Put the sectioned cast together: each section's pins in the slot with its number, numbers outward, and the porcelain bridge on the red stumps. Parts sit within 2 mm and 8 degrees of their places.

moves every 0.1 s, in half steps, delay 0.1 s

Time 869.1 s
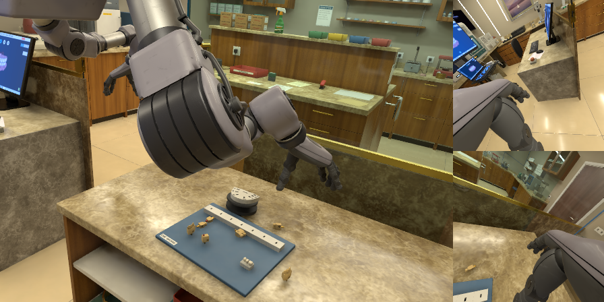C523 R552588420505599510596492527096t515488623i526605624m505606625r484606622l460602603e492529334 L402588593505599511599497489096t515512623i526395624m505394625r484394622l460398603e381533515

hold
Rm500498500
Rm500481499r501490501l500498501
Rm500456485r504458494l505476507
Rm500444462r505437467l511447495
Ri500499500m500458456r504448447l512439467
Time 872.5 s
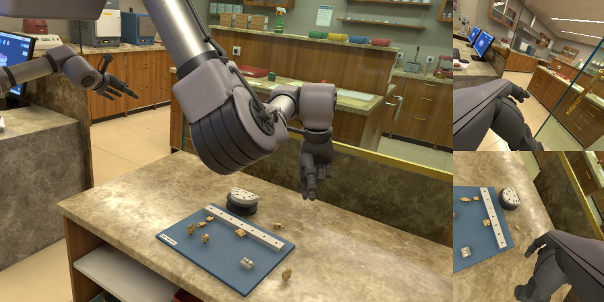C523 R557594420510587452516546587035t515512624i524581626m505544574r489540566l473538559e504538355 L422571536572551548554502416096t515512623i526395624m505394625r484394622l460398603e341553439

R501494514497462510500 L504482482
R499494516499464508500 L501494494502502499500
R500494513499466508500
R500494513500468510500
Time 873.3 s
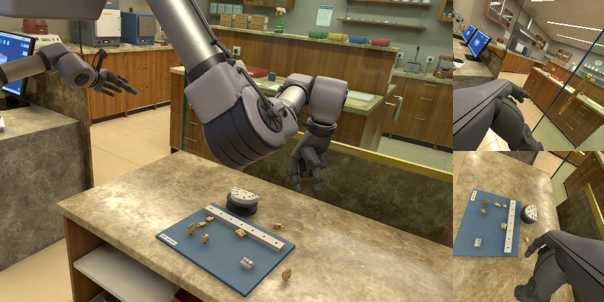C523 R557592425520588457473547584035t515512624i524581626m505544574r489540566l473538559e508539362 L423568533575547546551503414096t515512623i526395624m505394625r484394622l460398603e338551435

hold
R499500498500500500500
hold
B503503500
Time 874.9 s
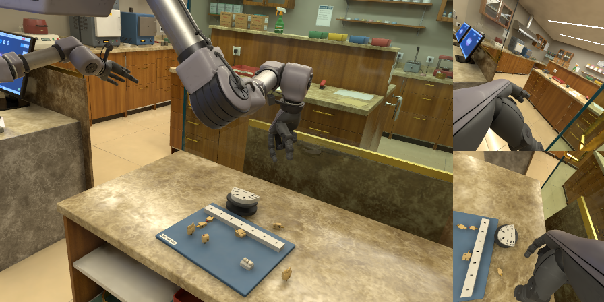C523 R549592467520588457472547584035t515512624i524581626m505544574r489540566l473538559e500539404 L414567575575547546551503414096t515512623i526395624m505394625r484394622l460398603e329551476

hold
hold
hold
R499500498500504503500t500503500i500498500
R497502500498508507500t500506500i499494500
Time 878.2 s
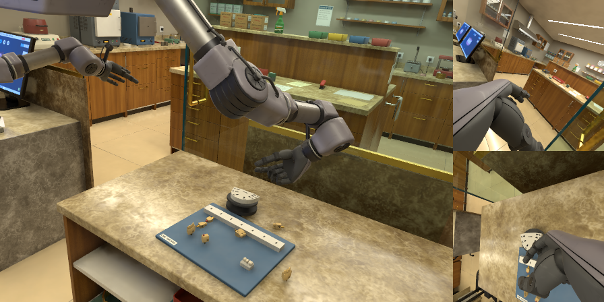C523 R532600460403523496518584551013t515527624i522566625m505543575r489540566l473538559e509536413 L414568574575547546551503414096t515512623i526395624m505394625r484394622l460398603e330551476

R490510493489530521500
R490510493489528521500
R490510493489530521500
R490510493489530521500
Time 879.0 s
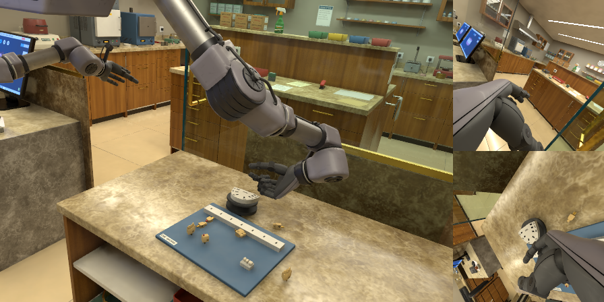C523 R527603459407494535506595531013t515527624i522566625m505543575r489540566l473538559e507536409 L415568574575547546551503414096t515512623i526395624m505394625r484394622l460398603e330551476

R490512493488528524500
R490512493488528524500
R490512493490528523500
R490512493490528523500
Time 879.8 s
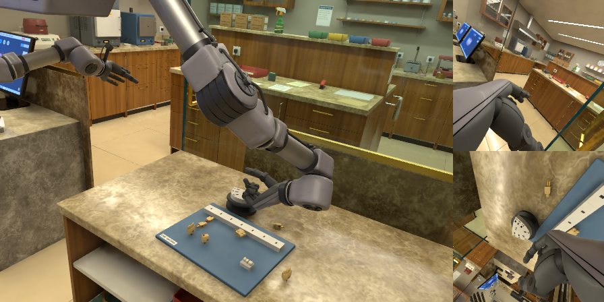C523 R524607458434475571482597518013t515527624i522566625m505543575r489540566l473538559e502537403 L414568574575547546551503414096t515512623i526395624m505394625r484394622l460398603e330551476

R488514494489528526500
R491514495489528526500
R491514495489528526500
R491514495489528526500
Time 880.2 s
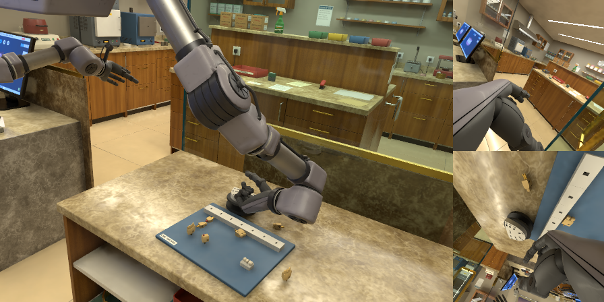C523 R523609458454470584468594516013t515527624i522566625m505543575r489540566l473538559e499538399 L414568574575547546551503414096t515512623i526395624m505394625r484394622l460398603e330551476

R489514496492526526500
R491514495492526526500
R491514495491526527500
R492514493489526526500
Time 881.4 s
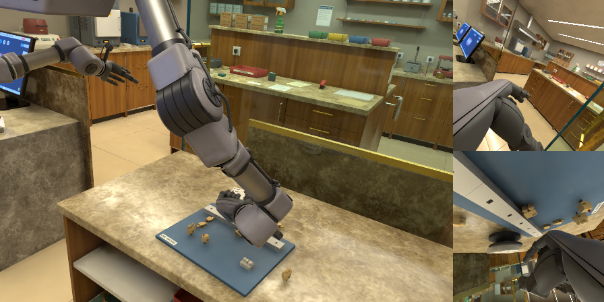C523 R521618455523480595434569530013t515527624i522566625m505543575r489540566l473538559e487538388 L414568574575547546551503414096t515512623i526395624m505394625r484394622l460398603e330551476

R496508498495516516500
R496504498497510510500
R499502498
hold
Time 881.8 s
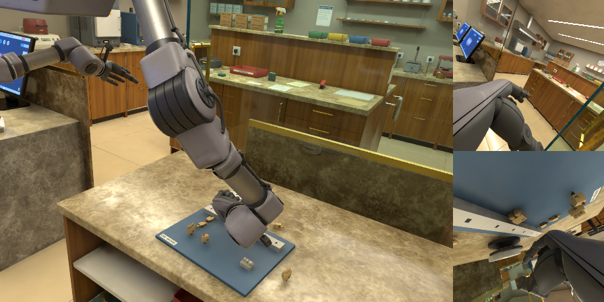C523 R520620455536486592430561537013t515527624i522566625m505543575r489540566l473538559e484538385 L414568574575547546551503414096t515512623i526395624m505394625r484394622l460398603e330551476

R501500502500500500500
hold
hold
R497500502
R494500505500498500500
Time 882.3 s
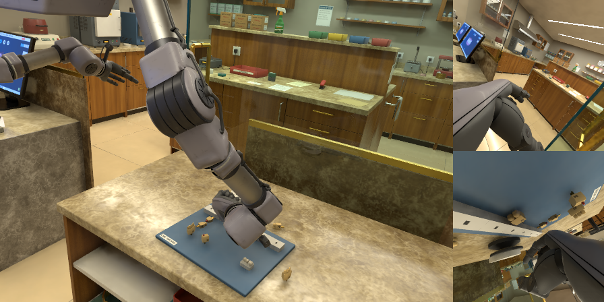C523 R520620455537487592430561537013t515527624i522566625m505543575r489540566l473538559e484538385 L414568574575547546551503414096t515512623i526395624m505394625r484394622l460398603e330551476

R487502510503496500500
R483504513504494499500
R477504520504494499500
R476504521504494499500
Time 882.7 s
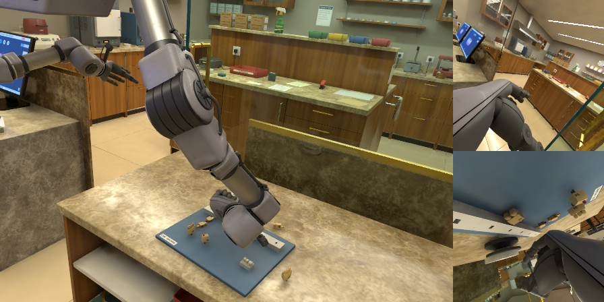C523 R518621457535485593429560536013t515527624i522566625m505543575r489540566l473538559e483539386 L414568574575547546551503414096t515512623i526395624m505394625r484394622l460398603e330551476

R475504519504494499500
R478504517504494499500
R485502514503496498500
R492502509502496499500
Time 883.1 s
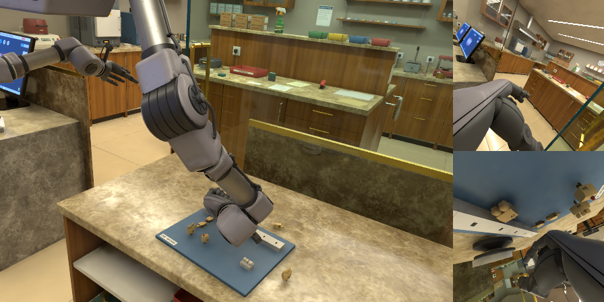C523 R513621461531482593428560535013t515527624i522566625m505543575r489540566l473538559e481541388 L414568574575547546551503414096t515512623i526395624m505394625r484394622l460398603e330551476

hold
hold
hold
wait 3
R499500498502498496500t500498500i500502500
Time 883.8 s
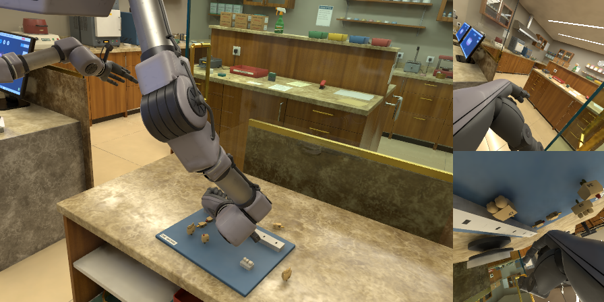C523 R512621462529481594428560534013t515527624i522566625m505543575r489540566l473538559e480542389 L414568574575547546551503414096t515512623i526395624m505394625r484394622l460398603e330551476

R499498498503496490500t500494500i501506500
R502498499505492484500t500491500i501509500
R500496497506486478500t500491500i501508500
R500494497508484474500
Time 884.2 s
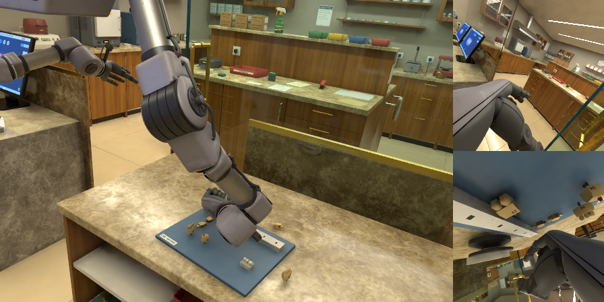C523 R512621462525478594431564534021t515522624i523571625m505543575r489540566l473538559e481542390 L414568574575547546551503414096t515512623i526395624m505394625r484394622l460398603e330551476

R502494496508482471500
R502494496508482468500t500499500
R502494496510482467500
R501496494511482469500
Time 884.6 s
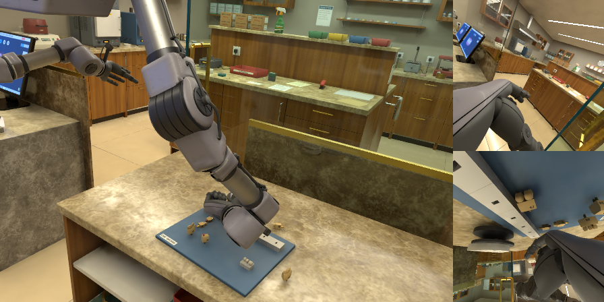C523 R511620461508469595441575529029t515516624i523576625m505543575r489540566l473538559e483543392 L414568574575547546551503414096t515512623i526395624m505394625r484394622l460398603e330551476

R501496494510480470500
R502494496510482470500
R502494496510482470500
R503496498510482470500
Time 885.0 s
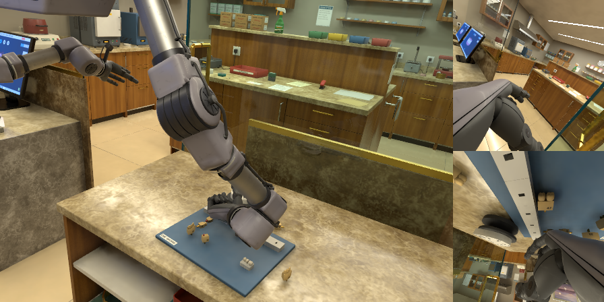C523 R511618460488463592455585528029t515516624i523576625m505543575r489540566l473538559e486543395 L415568574575547546551503414096t515512623i526395624m505394625r484394622l460398603e330551476

R503496498510480470500
R503494498511482469500
R504494495512482470500
R504496495511482471500
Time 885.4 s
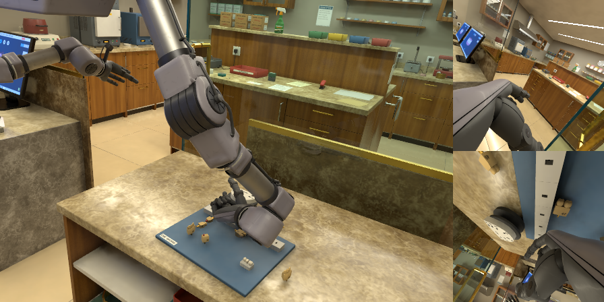C523 R510617459467462586471591530029t515516624i523576625m505543575r489540566l473538559e489543398 L415568574575547546551503414096t515512623i526395624m505394625r484394622l460398603e330551476

R505496496511480471500
R502496496511480471500
R502496496512482470500
R503496498512482470500
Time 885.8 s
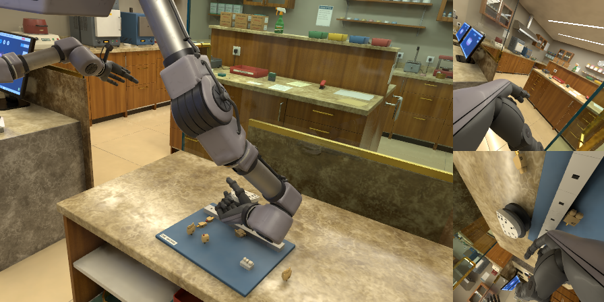C523 R510616457448464578486593534029t515516624i523576625m505543575r489540566l473538559e492543401 L414568574575547546551503414096t515512623i526395624m505394625r484394622l460398603e330551476

R505496496511480471500
R505496496512480473500
R505498496514480472500
R505498496514482472500
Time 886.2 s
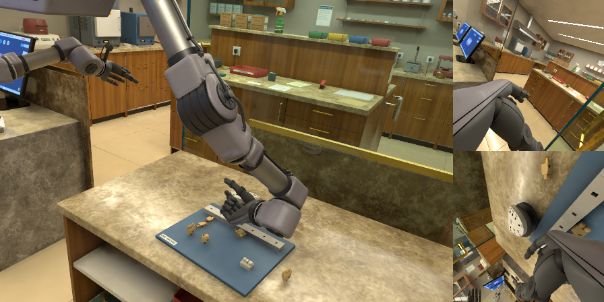C523 R510616456432470567500591541029t515516624i523576625m505543575r489540566l473538559e494542403 L415568574575547546551503414096t515512623i526395624m505394625r484394622l460398603e330551476

R505498496514482472500
R504498495512480473500
R505498496512480473500
R506498498514480472500
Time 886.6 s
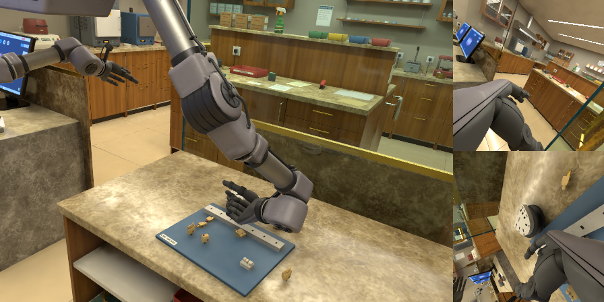C523 R511616455418480554512586550029t515516624i523576625m505543575r489540566l473538559e496542404 L414568574575547546551503414096t515512623i526395624m505394625r484394622l460398603e330551476

R505500496514480472500
R505500496515480473500
R505500496515480473500
R506500498515480473500
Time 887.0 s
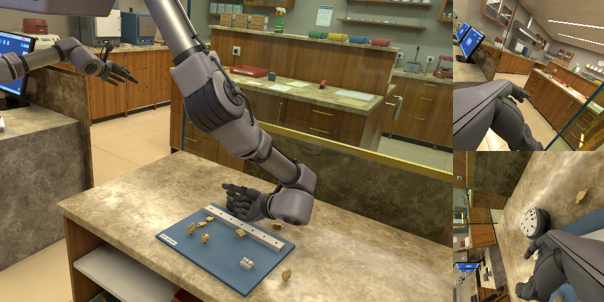C523 R511616453409493540520577560029t515516624i523576625m505543575r489540566l473538559e498541405 L414568574575547546551503414096t515512623i526395624m505394625r484394622l460398603e330551476

R505500496515478473500
R506500495515478473500
R506500495513478475500
R506502495513480475500
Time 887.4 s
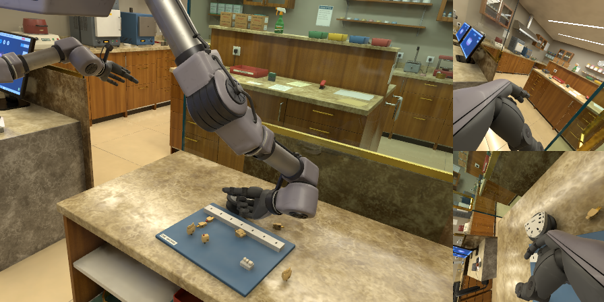C523 R512617452404507526524566571029t515516624i523576625m505543575r489540566l473538559e499541405 L414568574575547546551503414096t515512623i526395624m505394625r484394622l460398603e330551476

R505502496513480475500
R505502496515478473500
R505502496516478475500
R506504495516478475500
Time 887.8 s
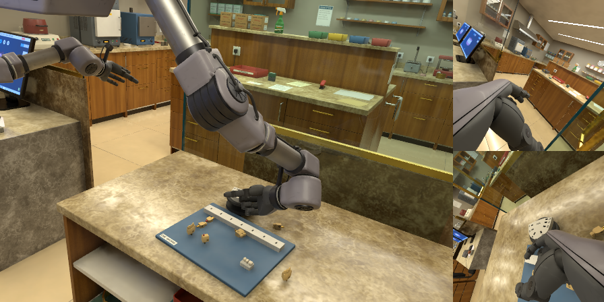C523 R514618451404524513524554581029t515516624i523576625m505543575r489540566l473538559e499540403 L414568574575547546551503414096t515512623i526395624m505394625r484394622l460398603e330551476

R506504495516478475500
R506504495515480476500
R505504496515478476500
R504504495515478473500
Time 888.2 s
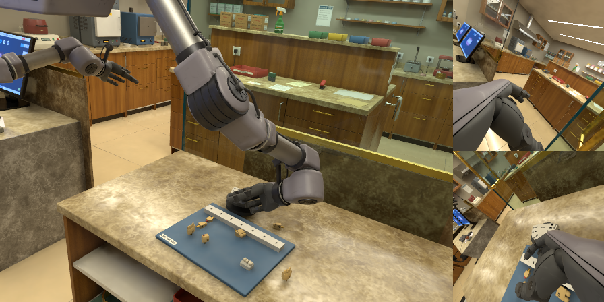C523 R515619449408540502519541589029t515516624i523576625m505543575r489540566l473538559e499539402 L414568574575547546551503414096t515512623i526395624m505394625r484394622l460398603e330551476

R505502494515478473500
R507504492515478476500
R506504495515478476500
R505506496515478476500
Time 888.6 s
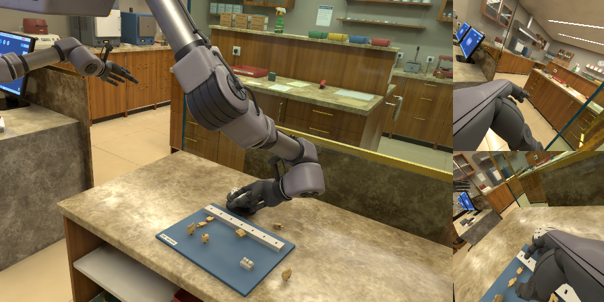C523 R516621448418556493511528595029t515516624i523576625m505543575r489540566l473538559e499538400 L414568574575547546551503414096t515512623i526395624m505394625r484394622l460398603e330551476

R504504495515478476500
R505506494516478475500
R505506494515478476500
R505506494515476476500
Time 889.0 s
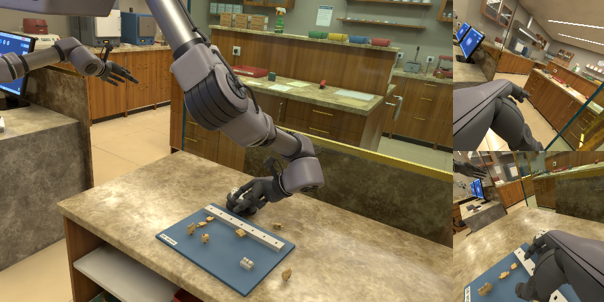C523 R518622446430571487499517599029t515516624i523576625m505543575r489540566l473538559e498537397 L414568574575547546551503414096t515512623i526395624m505394625r484394622l460398603e330551476

R505504494516476478500
R505506494515478476500
R505506494515478476500
R504506495515478476500
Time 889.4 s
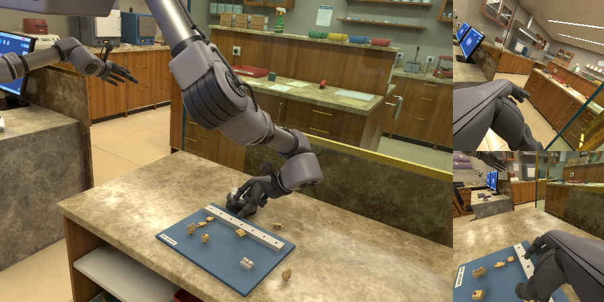C523 R520624445446583485485508599029t515516624i523576625m505543575r489540566l473538559e497536394 L415568574575547546551503414096t515512623i526395624m505394625r484394622l460398603e330551476

R505506494516476475500
R504508492515476476500
R505508494515476476500
R505506494515476476500
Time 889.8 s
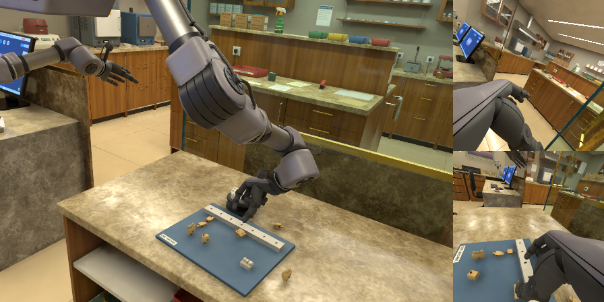C523 R521626444464592487469502595029t515516624i523576625m505543575r489540566l473538559e496534390 L414568574575547546551503414096t515512623i526395624m505394625r484394622l460398603e330551476

R505506494516476475500
R504508492516476475500
R504508492513476475500
R504508492513480477500
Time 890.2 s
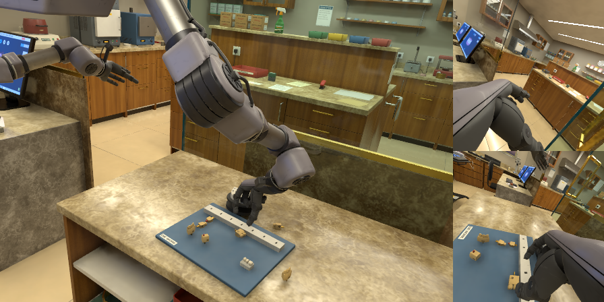C523 R523628443483598493453498588029t515516624i523576625m505543575r489540566l473538559e495532386 L414568574575547546551503414096t515512623i526395624m505394625r484394622l460398603e330551476

R504506495513482480500
R502504496509486485500
R500502497504490489500
hold
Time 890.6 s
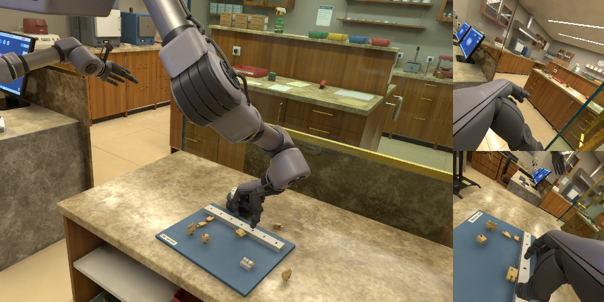C523 R524629442498600499442499581029t515516624i523576625m505543575r489540566l473538559e494531384 L414568574575547546551503414096t515512623i526395624m505394625r484394622l460398603e330551476

R500500500502498499500
hold
hold
hold
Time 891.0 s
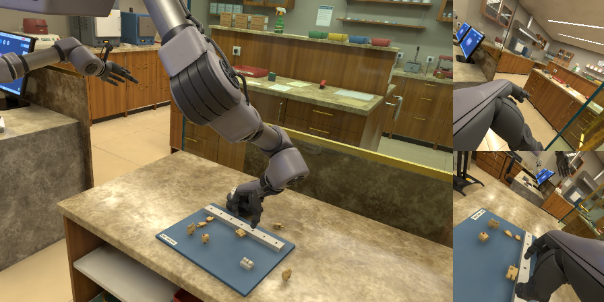C523 R524629441500600501440500580029t515516624i523576625m505543575r489540566l473538559e494530383 L414568574575547546551503414096t515512623i526395624m505394625r484394622l460398603e330551476

R497508500
R494516499
R490526497498498501500
R488534497
R492534499
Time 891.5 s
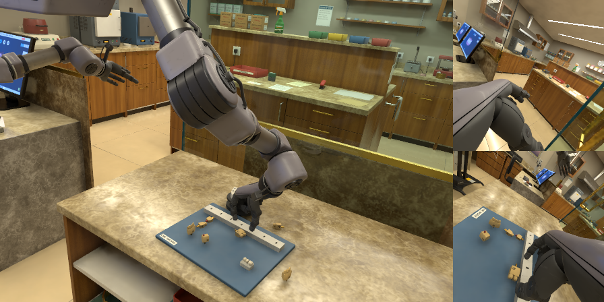C523 R524631441500600501440500580029t515516624i523576625m505543575r489540566l473538559e492533385 L414568574575547546551503414096t515512623i526395624m505394625r484394622l460398603e330551476

R494532499
R497522500
R499514498
hold
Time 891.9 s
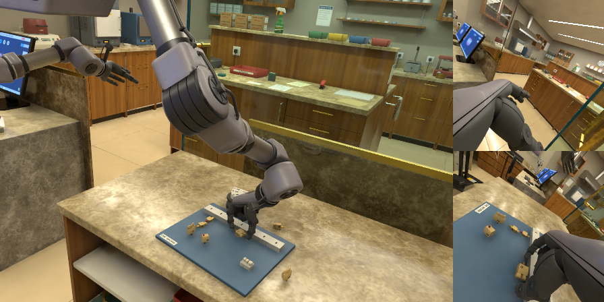C523 R522638441500600500439500579029t515516624i523576625m505543575r489540566l473538559e489538389 L414568574575547546551503414096t515512623i526395624m505394625r484394622l460398603e330551476

hold
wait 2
Rt500504500i500497500
Rt500507500i500494500
Rt500510500i499491500
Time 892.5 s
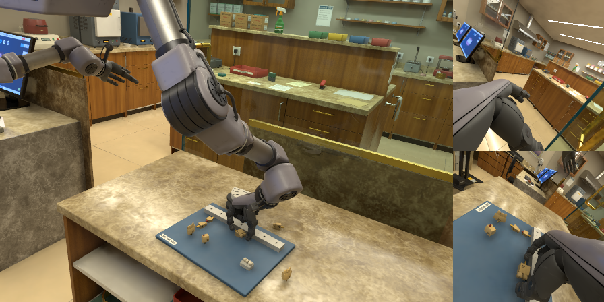C523 R522639441500600500439500579027t515517624i523575625m505543575r489540566l473538559e489538390 L414568574575547546551503414096t515512623i526395624m505394625r484394622l460398603e330551476

Rt500503500i500498500m500500499r500500499
Rt500507499i499494499m500500497r500500498l500500498
Rt501511498i499490498r500500497
Rm500500497r500500497l500500497
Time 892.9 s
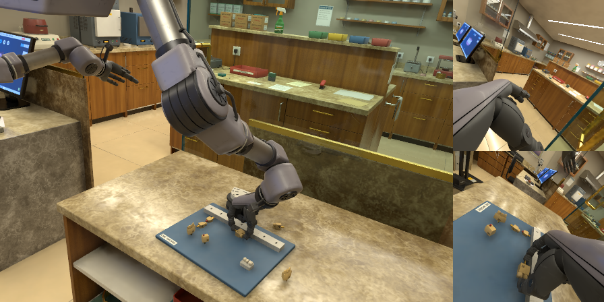C523 R522639441500600500439500579018t515524624i522569625m505543573r489540565l473538558e489538389 L414568574575547546551503414096t515512623i526395624m505394625r484394622l460398603e330551476

Rm500500497r500500497
Rt500506499i499494499m500500497r500500497l500500498
Rt500507498i499493498m500500497r500500497l500500498
Rt501508498i500492498m500500497r500500497l500500498
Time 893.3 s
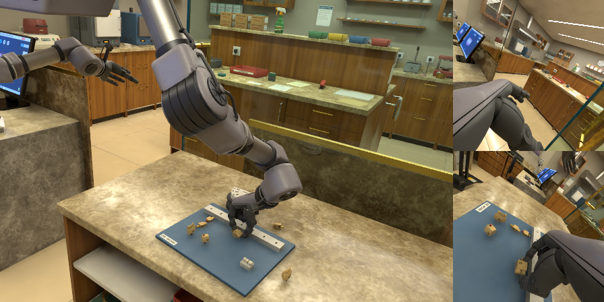C523 R522639441500600500439500579010t515529624i522564625m505543569r489540561l473538556e489538389 L414568574575547546551503414096t515512623i526395624m505394625r484394622l460398603e330551476

R500498500i499493498m500500497r500501497l500500498
R500490503t502505499i500495499m500500497r500501497l500501498
R496480508498504501500t502504499i500496499
R489474516497510500500t501502500i500498500m500501499r500501500
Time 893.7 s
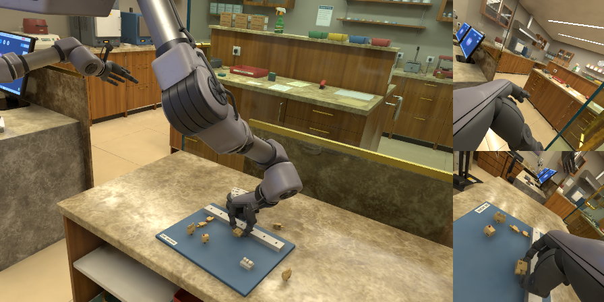C523 R522638441500600500439500579009t515529623i522564625m505544565r488541558l473538553e489538389 L414568574575547546551503414096t515512623i526395624m505394625r484394622l460398603e330551476

R482472526497516500500t500501500i500498500m500501501r500501501l500501500
R478474537499522498500i500499500m500500503r500500503l500500502
R475480547498528497500t500501500i500499500m500499504r500499503
R471490548499530498500t501500500m500499504r500499504l500499503
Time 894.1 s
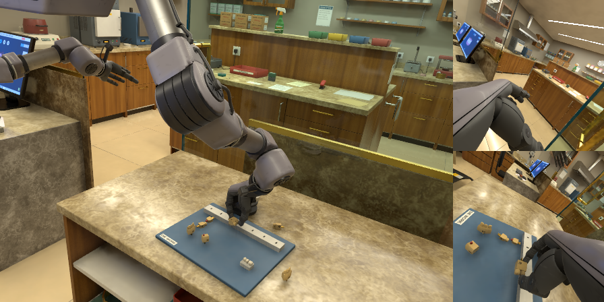C523 R519632447500600498450502587011t515529624i522565625m505544567r488542559l473539554e487535384 L415568574575547546551503414096t515512623i526395624m505394625r484394622l460398603e330551476

R469496549500530497500i500500499m500500503
R472498549500530497500m500500502r500500503l500500502
R472500549502530499500t499500500m500500502l500500502
R473500546502530499500t499502500i500498500
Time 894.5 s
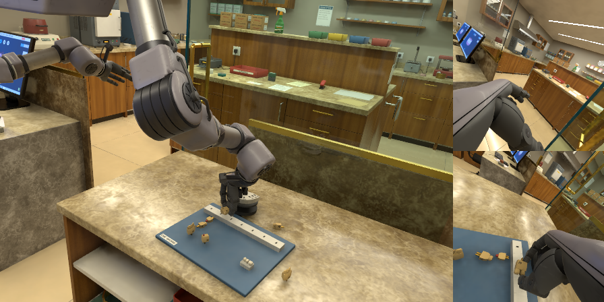C523 R513631457501600497470503595011t516528624i522565625m505543570r489541563l473538556e478539384 L414568574575547546551503414096t515512623i526395624m505394625r484394622l460398603e330551476

R471502545502530499500t500506499i500494499m500501500r500500499l500499500
R471502545502530499500t501510498i499491498m500500497r500500497l500500498
R471504548502530499500t501507498i500493498
R474504548503530498500t501505499i500496499m500500497r500500497l500500498
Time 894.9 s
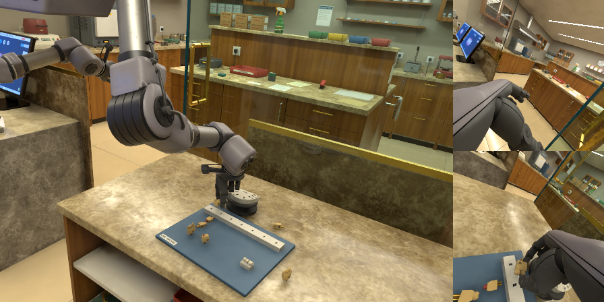C523 R507631467501600498491502600009t515529624i522564625m505544570r489541562l473538556e467545388 L414568574575547547551503414096t515512623i526395624m505394625r484394622l460398603e330551476

R473506546502530499500t501503499i500497499m500500497r500501497l500500498
R471508545502530499500t501502500i500498500r500501499l500501498
R470512546502532499500t501501500i500499500m500500501r500500501l500501500
R470516546502532499500i500499500r500499502l500500501
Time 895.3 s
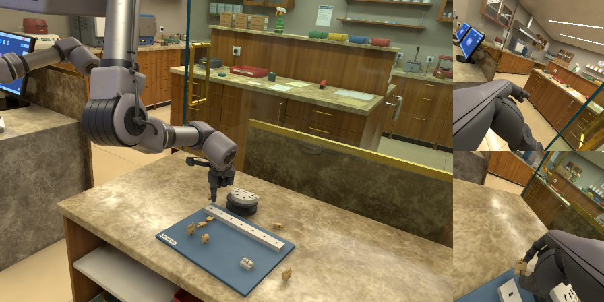C523 R502633476501600499513501599010t515529624i522564625m505544566r488542559l473539554e453551396 L415568574575547547551503414096t515512623i526395624m505394625r484394622l460398603e330551476

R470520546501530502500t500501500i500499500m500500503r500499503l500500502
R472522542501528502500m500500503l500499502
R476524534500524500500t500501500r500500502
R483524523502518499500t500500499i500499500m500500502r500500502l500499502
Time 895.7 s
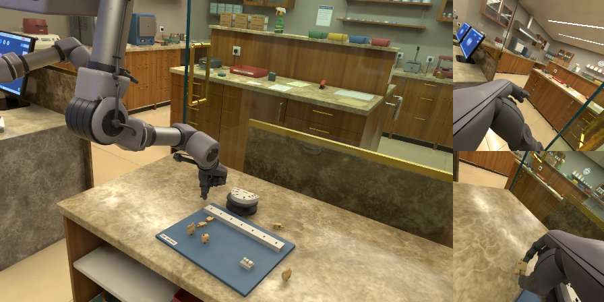C523 R496637485500600499533501594011t515528624i522565626m505543570r489541562l473538556e440555408 L414567574575547547551503414096t515512623i526395624m505394625r484394622l460398603e330551476

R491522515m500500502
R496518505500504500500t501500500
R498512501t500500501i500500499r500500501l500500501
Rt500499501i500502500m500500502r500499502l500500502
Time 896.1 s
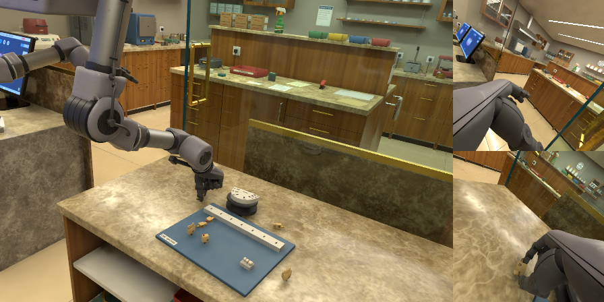C523 R494641488500600500539500592011t515528624i522564626m505543572r489541564l473537558e437555414 L415568574575547546551503414096t515512623i526395624m505394625r484394622l460398603e330551476

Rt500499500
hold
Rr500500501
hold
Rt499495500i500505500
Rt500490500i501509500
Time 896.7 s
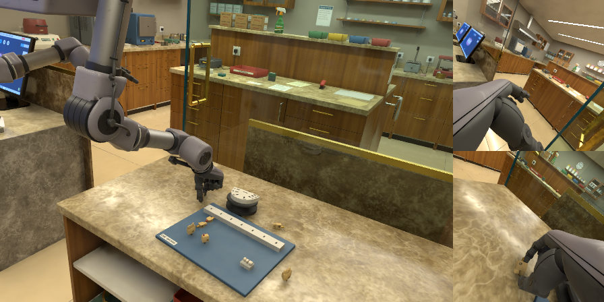C523 R494641488500600500539500592013t515527624i522566625m505543574r489540566l473537559e437555414 L415568574575547546551503414096t515512623i526395624m505394625r484394622l460398603e330551476

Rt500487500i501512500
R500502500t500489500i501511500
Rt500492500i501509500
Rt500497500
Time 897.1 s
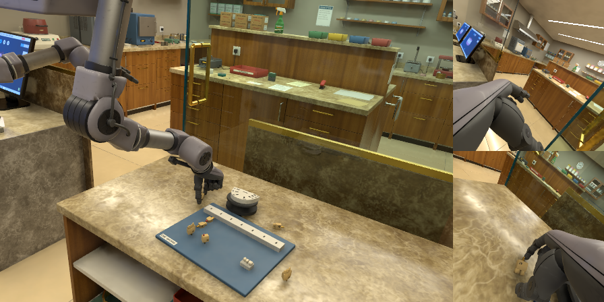C523 R494641488500600500539500592030t515515624i523576625m505543574r489540566l473537559e437555414 L414568574575547546551503414096t515512623i526395624m505394625r484394622l460398603e330551476

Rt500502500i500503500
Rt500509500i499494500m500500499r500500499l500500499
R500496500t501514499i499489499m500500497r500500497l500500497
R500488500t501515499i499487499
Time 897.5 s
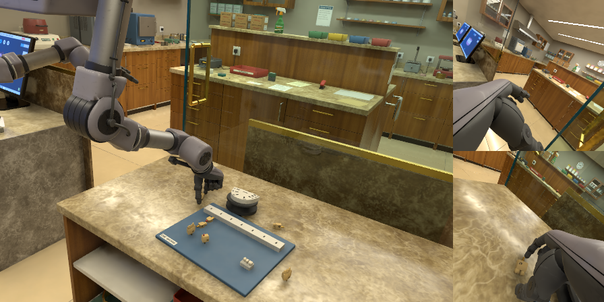C523 R494641488500600500539500592029t515517624i523577625m505543573r489540566l473537559e437555414 L414568574575547546551503414096t515512623i526395624m505394625r484394622l460398603e330551476

R500476497500498500500i499491499m500500497r500500497
R502466493500496500500t499493501i500505501m500500503r500500502l500500502
R502464483500490500500t499490501l500500503
R501472469500484500500i501508501
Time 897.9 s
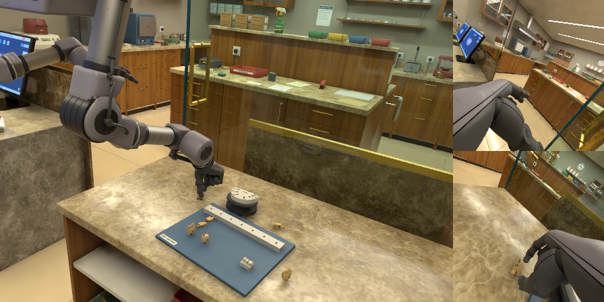C523 R494636487500600500538500593017t515524624i523570625m505543572r489540564l473537558e436555412 L414567574575547546551503414096t515512623i526395624m505394625r484394622l460398603e330551476

R503478458502478499500
R505484451502474499500
R505488448501472502500
R504490446501472502500
